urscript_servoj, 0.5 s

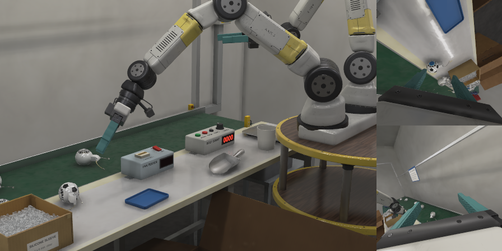R joints -19 8 -10 143 137 58 16, 553 69 430, 69 72 -7, 72 -70 -4, 110. L joints 31 42 -24 88 141 -18 32, 505 745 161, 9 60 -79, -70 60 38, 75. Camera -730 1814 695, 62 -74 -27, -77 -64 1
servoj([-0.3390, 0.1388, -0.1704, 2.4984, 2.3937, 1.0042, 0.2865]) # right
rq_move(0) # right
servoj([0.5341, 0.7377, -0.4275, 1.5320, 2.4614, -0.3182, 0.5663]) # left
rq_move(82) # left

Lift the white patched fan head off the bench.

servoj([-0.3385, 0.1381, -0.1708, 2.4987, 2.3924, 1.0044, 0.2873]) # right
servoj([0.7339, 1.0360, -0.1101, 0.9809, 2.4676, -0.7573, 0.3691]) # left
